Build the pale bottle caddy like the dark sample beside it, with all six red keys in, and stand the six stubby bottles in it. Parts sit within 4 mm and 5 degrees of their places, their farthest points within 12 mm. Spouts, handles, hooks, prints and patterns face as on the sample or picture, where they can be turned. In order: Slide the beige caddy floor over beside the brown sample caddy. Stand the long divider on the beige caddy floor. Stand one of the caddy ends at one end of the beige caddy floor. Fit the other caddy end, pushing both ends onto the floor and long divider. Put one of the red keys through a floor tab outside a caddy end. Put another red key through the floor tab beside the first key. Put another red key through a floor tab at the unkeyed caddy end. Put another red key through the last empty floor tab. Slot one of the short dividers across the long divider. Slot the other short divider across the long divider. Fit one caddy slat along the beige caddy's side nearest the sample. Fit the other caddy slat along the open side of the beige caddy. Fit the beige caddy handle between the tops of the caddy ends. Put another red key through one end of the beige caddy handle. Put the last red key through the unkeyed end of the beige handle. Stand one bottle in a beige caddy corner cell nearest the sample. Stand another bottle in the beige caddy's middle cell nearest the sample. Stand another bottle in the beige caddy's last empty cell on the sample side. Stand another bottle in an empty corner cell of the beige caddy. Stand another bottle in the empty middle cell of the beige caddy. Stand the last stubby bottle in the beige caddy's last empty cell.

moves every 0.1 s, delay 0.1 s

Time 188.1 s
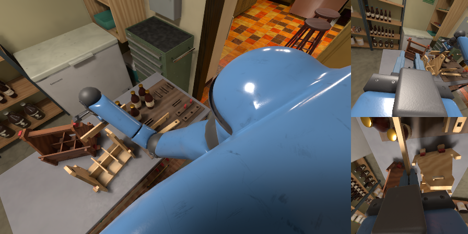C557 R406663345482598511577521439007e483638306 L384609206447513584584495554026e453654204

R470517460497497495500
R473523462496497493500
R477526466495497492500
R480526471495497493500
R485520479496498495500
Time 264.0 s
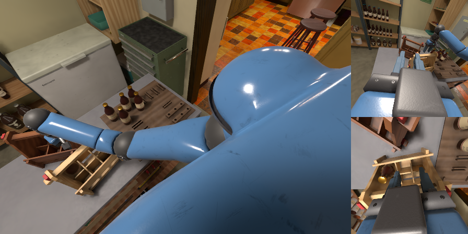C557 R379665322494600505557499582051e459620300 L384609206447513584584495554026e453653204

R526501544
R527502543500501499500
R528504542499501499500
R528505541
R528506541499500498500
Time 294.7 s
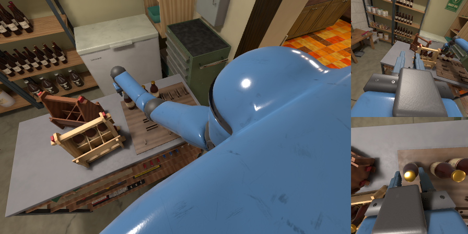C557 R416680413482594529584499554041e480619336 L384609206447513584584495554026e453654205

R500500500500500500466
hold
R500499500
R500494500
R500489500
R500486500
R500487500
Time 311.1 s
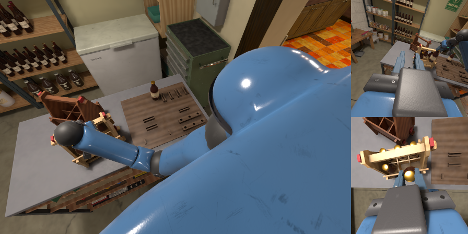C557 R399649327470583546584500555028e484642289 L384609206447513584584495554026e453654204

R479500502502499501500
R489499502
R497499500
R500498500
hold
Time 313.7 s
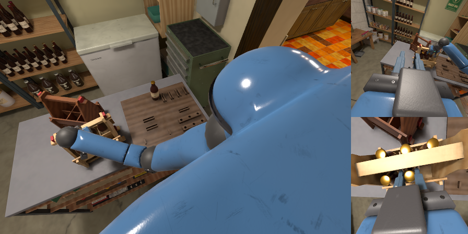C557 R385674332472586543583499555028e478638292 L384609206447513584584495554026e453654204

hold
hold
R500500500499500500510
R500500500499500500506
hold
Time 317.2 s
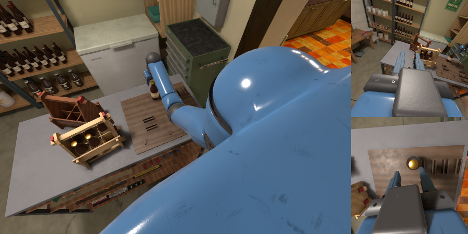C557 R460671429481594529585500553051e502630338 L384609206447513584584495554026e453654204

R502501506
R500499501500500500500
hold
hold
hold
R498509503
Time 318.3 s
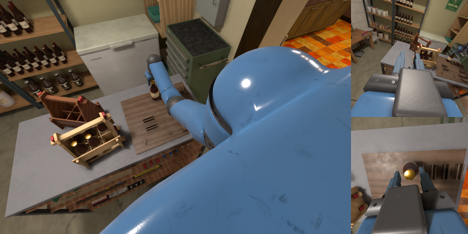C557 R459679435482594529585500553051e501624344 L384609206447513584584495554026e453654204

hold
R500499500500500500460
R500500500500500500460
R500500500500500500460
hold
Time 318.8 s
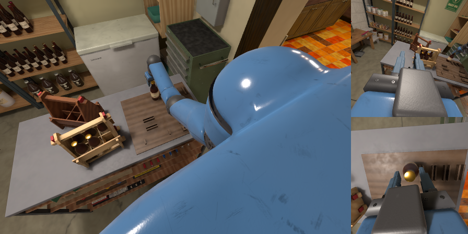C557 R459680435482594529585500553051e501624344 L384609206447513584584495554026e453654205

R500500500500500500460
R500499500500500500467
hold
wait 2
R500494500
R500489500
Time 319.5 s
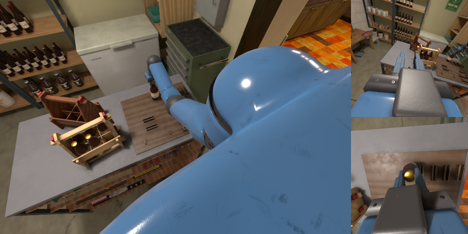C557 R459680435482594529585500553029e501624344 L384609206447513584584495554026e453654204

R500485500
R500486499
R501489499
R501493499
hold
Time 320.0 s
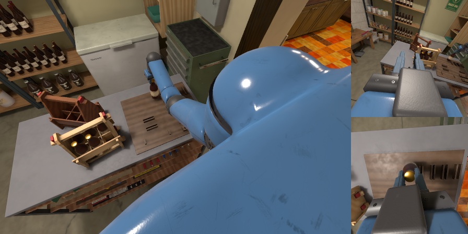C557 R459675435482594529585500553029e501624344 L384609206447513584584495554026e453653204

hold
R496488489501500501500
R492479477502500502500
R489473466502499502500
R487470458502499502500
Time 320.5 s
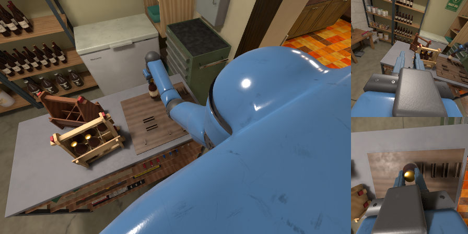C557 R457671430481593530585501553029e501628339 L384609206447513584584495554026e453653204

R485470453503499502500
R485474451503499502500
R485479449
R485483449501499502500
R485487448
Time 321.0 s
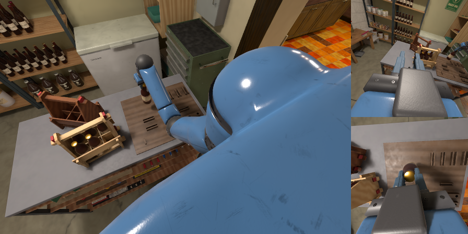C557 R450657405478592533584501555029e501638325 L384609206447513584584495554026e453654204

R485490446500499501500
R484492445500499502500
R484493445500499502500
R485494446500499502500
R485494446500499502500
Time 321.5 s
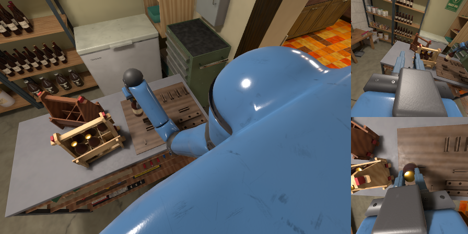C557 R441653376475591533583503556029e501645310 L384609206447513584584495554026e453653204

R486494445500498503500
R486495445500498503500
R484496446500498503500
R482496447500498503500
R476495451500498503500
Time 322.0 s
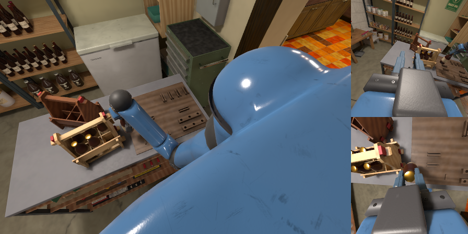C557 R433651347470590532581506558029e503649296 L384609206447513584584495554026e453653204

R470495458
R464496472500500500500
R461496485500501499500
R465496498500502498500
R473498507501502498500
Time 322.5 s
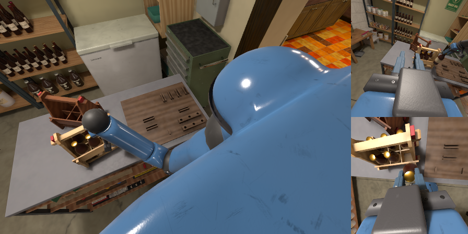C557 R416650328469589532580507559029e494647292 L384609206447513584584495554026e453654205

R479499513502501498500
R484499515502501498500
R488498516501502498500
R490499515501502498500
R494498509
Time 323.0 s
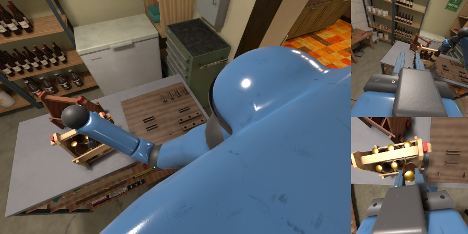C557 R404650335475590535583502556029e483641295 L384609206447513584584495554026e453653204

R498498503
R500497500500500500500
hold
hold
hold
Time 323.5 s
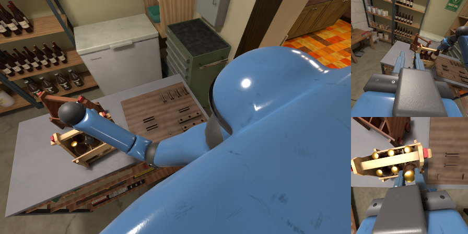C557 R402650338476591535583500556029e481639297 L384609206447513584584495554026e453653204

R501498499
hold
hold
R500500500
R500503502501500500500
R500504502
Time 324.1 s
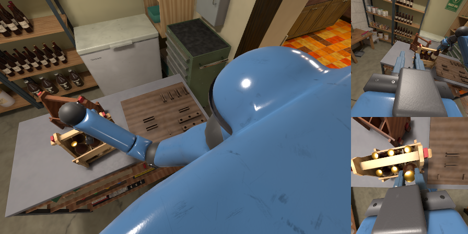C557 R402651338476590535583500556029e481640297 L384609206447513584584495554026e453653204

R500504502
R499505503499500500500
R498507504497500499500
R498508504497500498500
R498507503498500498500
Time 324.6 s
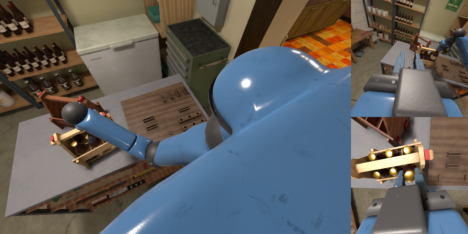C557 R401656340478592533583500556029e481640298 L384609206447513584584495554026e453654204

R499506501
R500505501499500499500
R500507501
R499509502498500499500
R500516501
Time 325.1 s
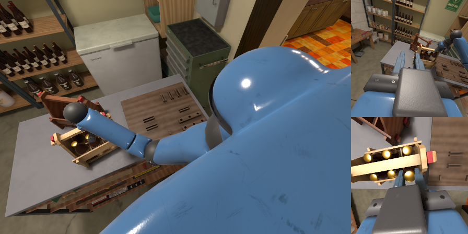C557 R400661341480593530583500556029e481639299 L384609206447513584584495554026e453654204

R500521500
R501523499
R501519499
R501514498
R501511498
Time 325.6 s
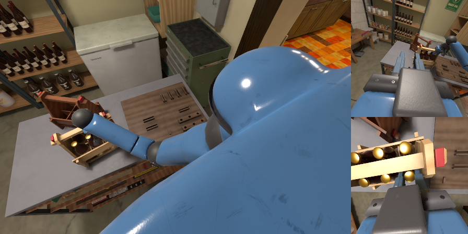C557 R400673341480594529583500556029e483641298 L384609206447513584584495554026e453653204

R500505499
hold
hold
R501500500500500500510
R501500500500500500505
hold
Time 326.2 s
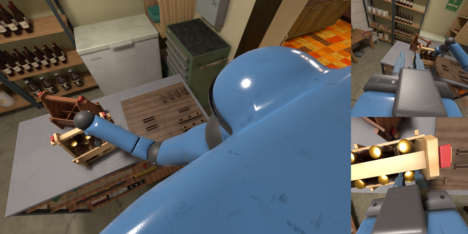C557 R399676341480594529583500556030e484641298 L384609206447513584584495554026e453654204

hold
R502495498
R503485495
R505480492
R505483489500501500500
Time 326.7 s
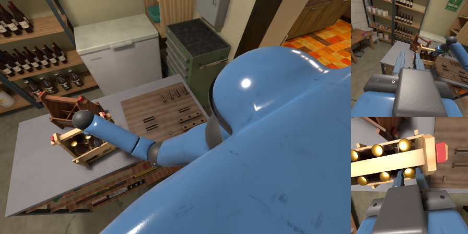C557 R400671340480594529583500556034e484641298 L384609206447513584584495554026e453654204

R508490489500502501500
R513497493499503502500
R522501500499504502526
R531502508500505502500
R536503513500506503500
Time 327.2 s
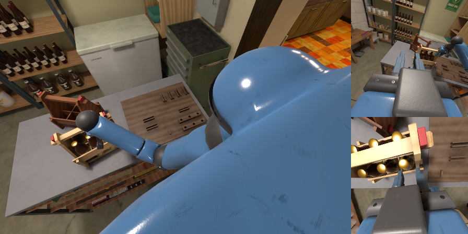C557 R409668337479593530586503551034e489644296 L384609206447513584584495554026e453654205

R536504517499507504500
R534506523499507504500
R531509531500507503500
R526510535500506502500
R520510535500505502500
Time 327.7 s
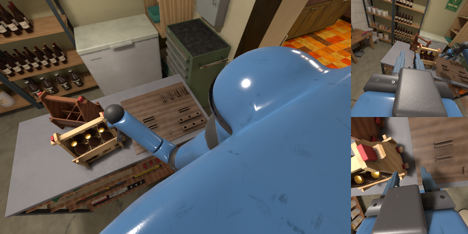C557 R427672350477592532591509540060e503649295 L384609206447513584584495554026e452654205

R514509530500503502500
R510507522500502501500
R506503514
R502501506501501500500
hold
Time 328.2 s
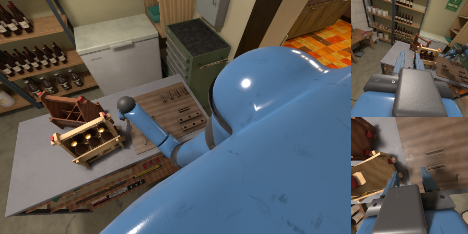C557 R433675363476592532593512535060e506650298 L384609206447513584584495554026e453654204

hold
hold
hold
hold
hold
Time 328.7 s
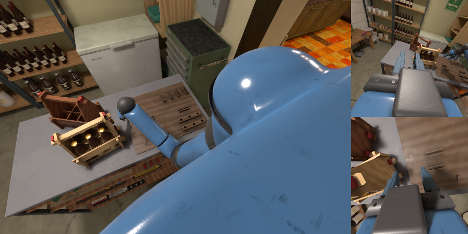C557 R433676363476591533593512535060e506650298 L384609206447513584584495554026e453654205

hold
hold
hold
hold
hold
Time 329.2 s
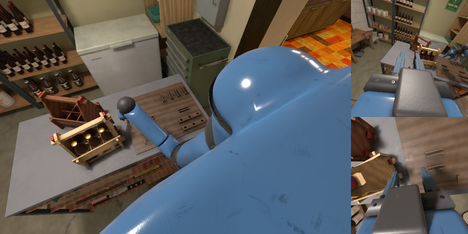C557 R433676363476591533593512535060e506650298 L384609206447513584584495554026e453654205

done
